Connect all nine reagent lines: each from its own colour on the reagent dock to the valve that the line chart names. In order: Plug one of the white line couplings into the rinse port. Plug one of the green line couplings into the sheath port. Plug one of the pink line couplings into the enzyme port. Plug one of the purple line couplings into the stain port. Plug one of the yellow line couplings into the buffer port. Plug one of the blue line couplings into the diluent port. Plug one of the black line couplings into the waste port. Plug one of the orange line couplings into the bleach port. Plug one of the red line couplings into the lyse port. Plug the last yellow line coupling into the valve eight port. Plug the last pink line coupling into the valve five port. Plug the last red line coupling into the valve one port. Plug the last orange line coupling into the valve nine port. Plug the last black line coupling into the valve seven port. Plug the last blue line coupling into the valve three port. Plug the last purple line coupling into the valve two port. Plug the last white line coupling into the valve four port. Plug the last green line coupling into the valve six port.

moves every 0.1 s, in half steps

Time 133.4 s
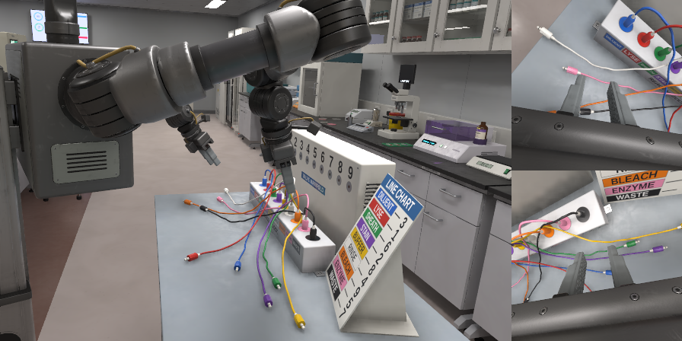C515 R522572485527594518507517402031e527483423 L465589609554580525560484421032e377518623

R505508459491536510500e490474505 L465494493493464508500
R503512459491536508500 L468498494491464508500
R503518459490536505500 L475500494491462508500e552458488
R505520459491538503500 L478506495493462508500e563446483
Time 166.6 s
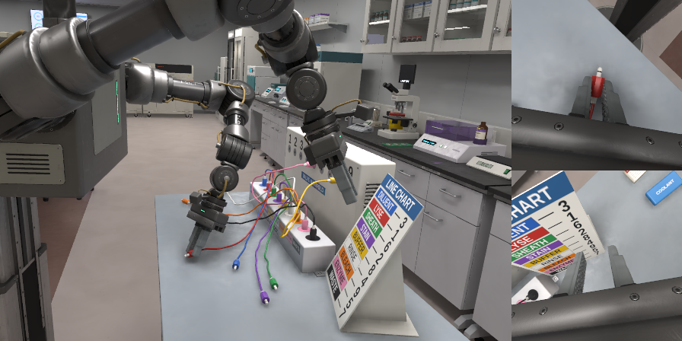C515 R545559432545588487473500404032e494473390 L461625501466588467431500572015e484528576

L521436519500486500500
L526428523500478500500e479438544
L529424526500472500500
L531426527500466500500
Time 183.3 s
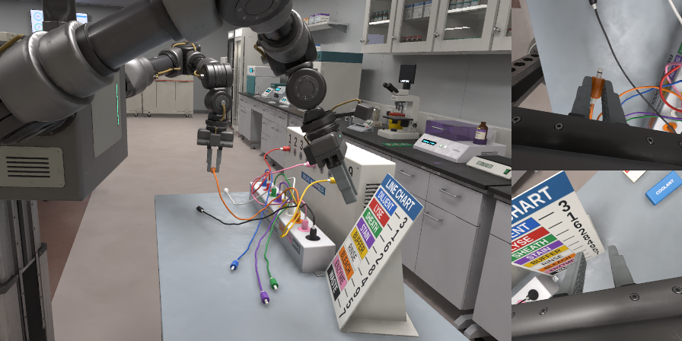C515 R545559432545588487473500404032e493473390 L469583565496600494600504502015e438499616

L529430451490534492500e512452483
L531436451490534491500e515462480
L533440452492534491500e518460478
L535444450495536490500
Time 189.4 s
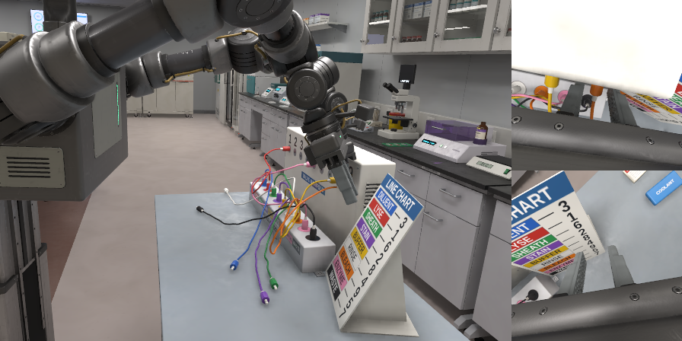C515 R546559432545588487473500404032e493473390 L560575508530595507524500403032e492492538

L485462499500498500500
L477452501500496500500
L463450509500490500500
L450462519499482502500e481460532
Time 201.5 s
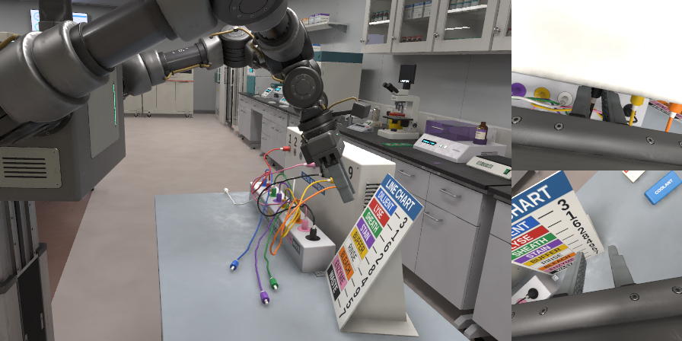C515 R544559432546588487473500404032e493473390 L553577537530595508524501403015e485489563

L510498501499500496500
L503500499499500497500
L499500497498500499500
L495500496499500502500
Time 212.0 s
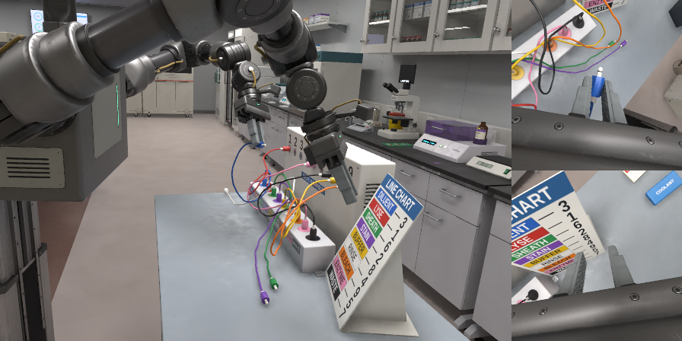C515 R545559432545588487473500404032e493473390 L504555536523583448438471427015e441493614

L528468587517466506500
L526470586515466505500
L525472586517466506500e486472498
L523480583517466506500e494474494
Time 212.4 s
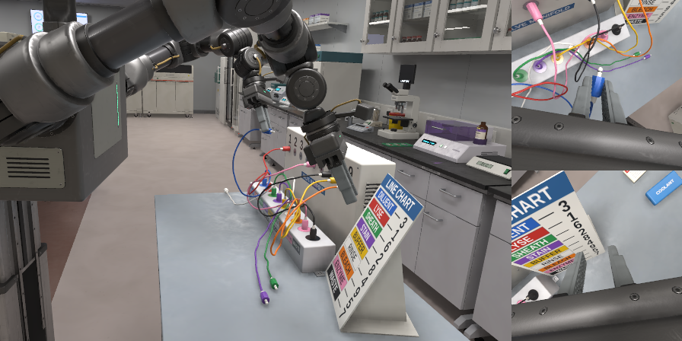C515 R545559432545588487473500404032e493473390 L510548555530588464460478411015e437488614

L524490581517466506500e498478493
L522510575515466505500
L521526572516466503500
L520540568515466501500
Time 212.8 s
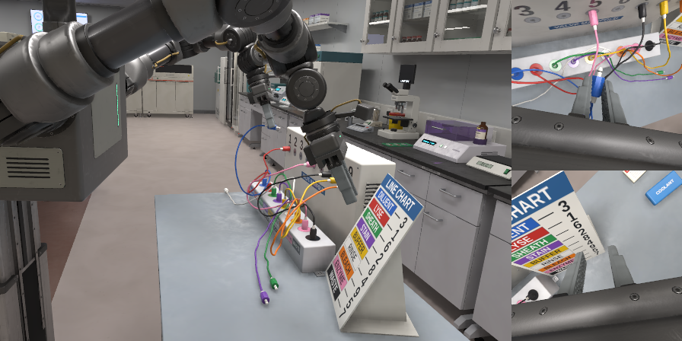C515 R545559432545588487473500404032e493473390 L514549571534592482485487402015e437486613

L521550564513466498500
L522560560512466496500
L526568557513468492500
L530570550512472489500e516526501
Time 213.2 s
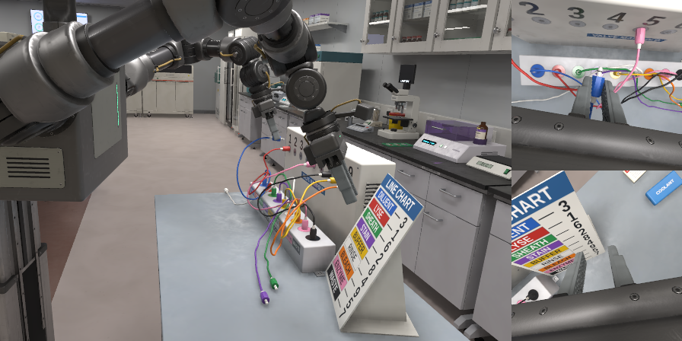C515 R545559432545588487473500404032e493473390 L519562584539592500509496401015e440491614

L536570543511474487500e518536502
L539560534508482488500e521540501
L536546524505488491500e522532497
L529526516e518518495
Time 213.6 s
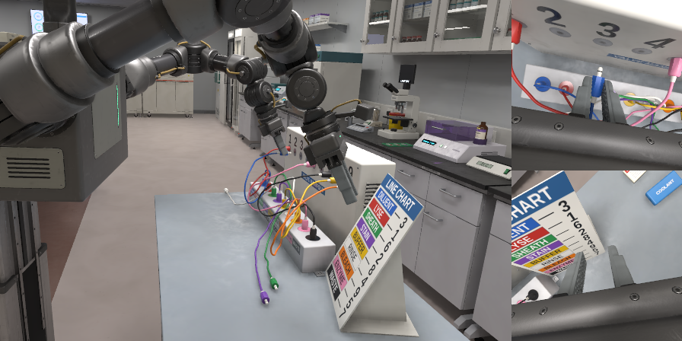C515 R546559432545588487473500404032e493473390 L527574592545589511524500403015e444498613

L519512506501498498500
L511504499
hold
L498500499
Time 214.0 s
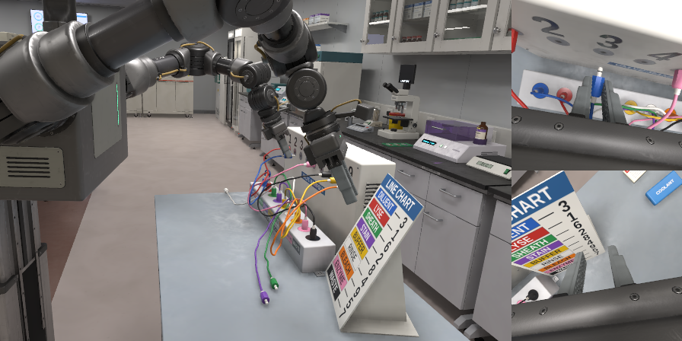C515 R545559432545588487473500404032e493473390 L530576593545588512525500403015e446499613

hold
hold
hold
L508500501
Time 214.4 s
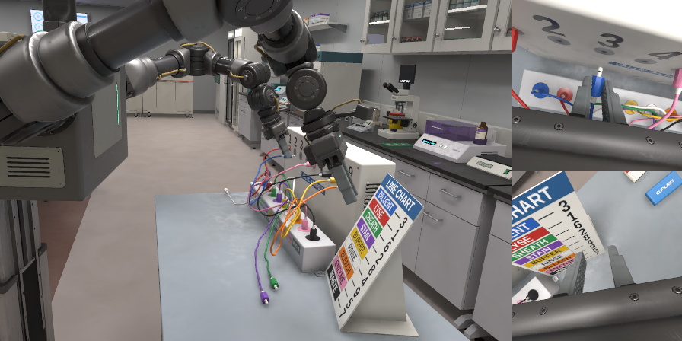C515 R545559432545588487473500404032e493473390 L530576593545588511525500403015e446499613

L518500504
L525500506
L529500507
L530498506501498498500
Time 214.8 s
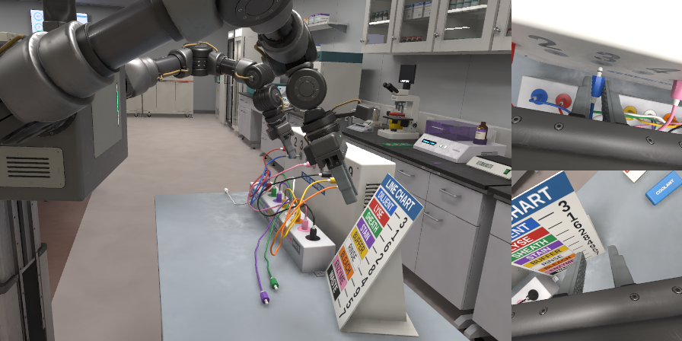C515 R545559432545588487473500404032e493473390 L535576595545589511525500403015e449499611

L528498505
L529498507500500494500
L535498509501500490500
L539496511
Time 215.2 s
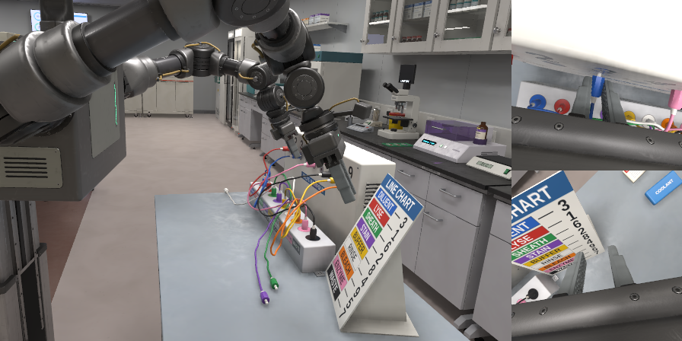C515 R544559432546588487473500404032e493473391 L537576595546588511525500403015e452500609

R508504502 L543496510504498489500
hold
hold
hold
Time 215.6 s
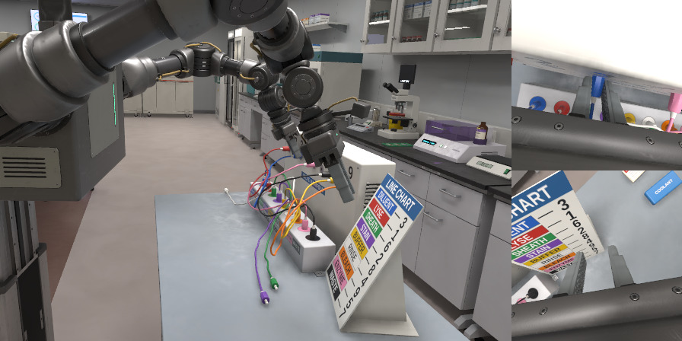C515 R544558432546588487473500404032e493473390 L538576595546588512525500403015e453500609

L527496507501500492500
L518498504500500494500
L510498501501500496500
R508504502 L504498501
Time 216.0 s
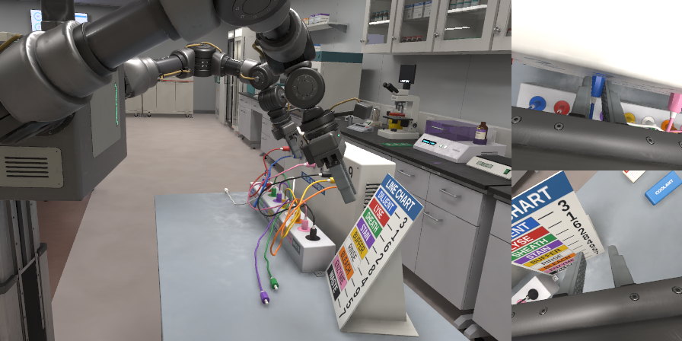C515 R545559432546588487473500404032e493473390 L538576595545588512525500403015e452500609

L501498498501500498500
L497498497
L497498497498500499500
hold
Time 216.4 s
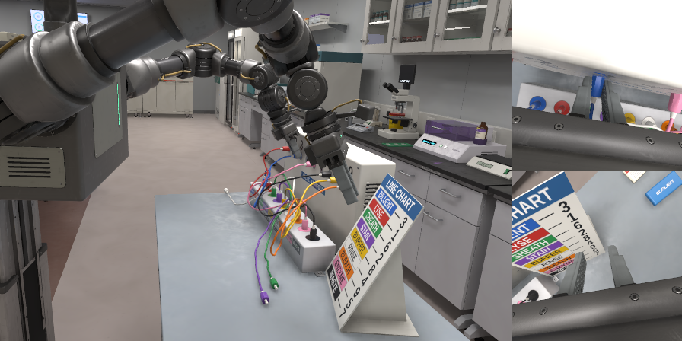C515 R546559432545588487473500404032e493473390 L538576595545588512525500403015e452500609

hold
hold
L498498499500500500500
hold
hold
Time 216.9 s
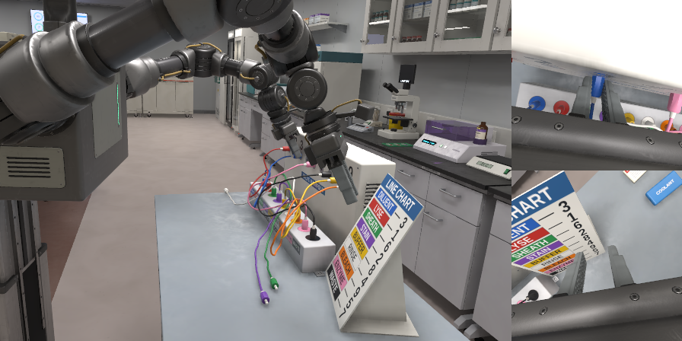C515 R546559432545588487473500404032e493473390 L538576595546588511525499403015e451500610

hold
L498498499
hold
hold
hold
R498500499 L498498499500500500517
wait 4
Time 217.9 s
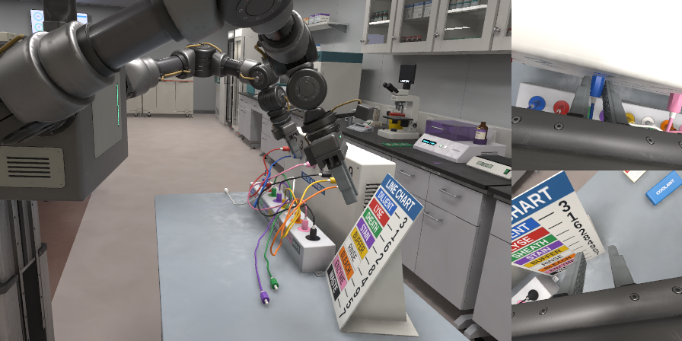C515 R546559432545588487473500404032e493473390 L538576595545588511525499403025e451500610

hold
L500500500
hold
hold
hold
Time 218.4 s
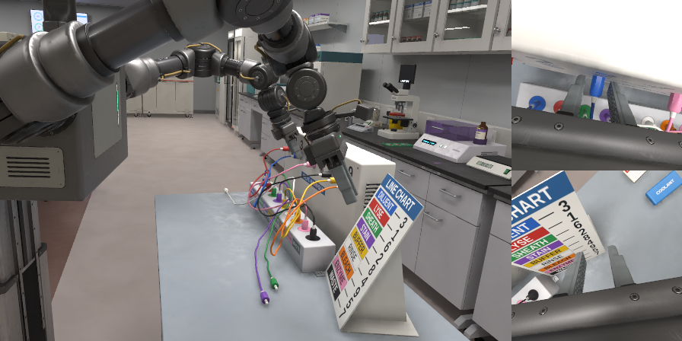C515 R546559432545588487473500404032e493473390 L538576595545588511525499403032e451500610

L498498499
L492490498
L487478496
L479464493500502500500
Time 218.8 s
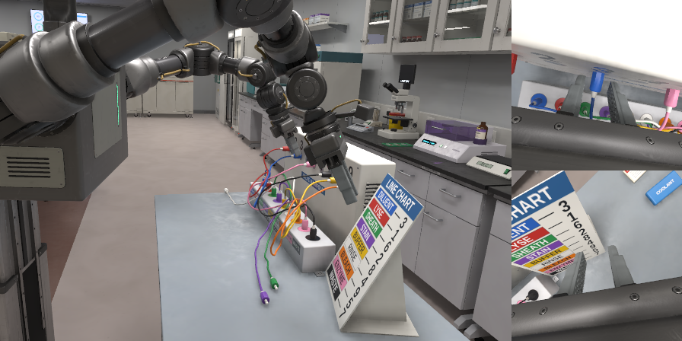C515 R546559432545588487473500404032e493473390 L536573595546588511525499403032e450499610

L474454489500504500500
L475452481500512500500
L477462474500520500500
L483478463500526500500
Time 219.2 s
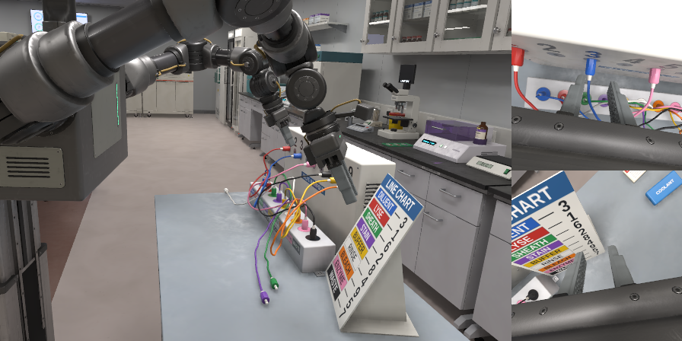C515 R545559432545588487473500404032e493473390 L531565590547588506515500401032e445496612

L490492448500532500500
L489498429499534502500
L486500413499534502500e511490491
L483500398500534500500e520486485
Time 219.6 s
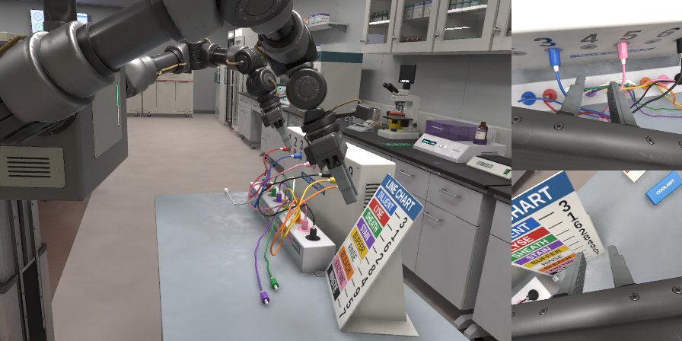C515 R546559432545588487473500404032e493473390 L528564574547588495490500401032e445495612

L482500387500532500500e528486480
L481498384500532500500e536488474
L480500386500532500500e540486469
L480500386500532500500e543486466
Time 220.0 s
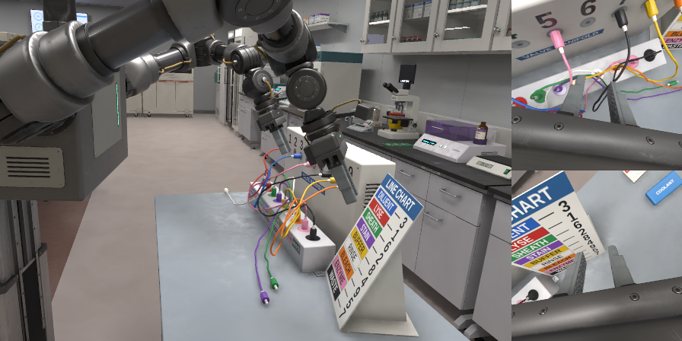C515 R546559432545588487473500404032e493473390 L524564550544588485466501406032e453491606

L480500386498532499500e544486462
L480500386498532499500
L480498386500532500500
L478498386499532502500
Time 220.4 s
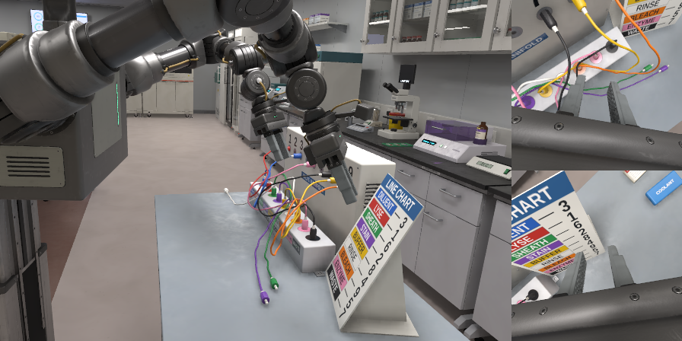C515 R545559432545588487473500404032e493473390 L520564525540588475445501416032e463489597

L478500386499532502500
L478500386500532500500e551490435
L478500386498532499500e546484429
L478500388498532499500e545490426
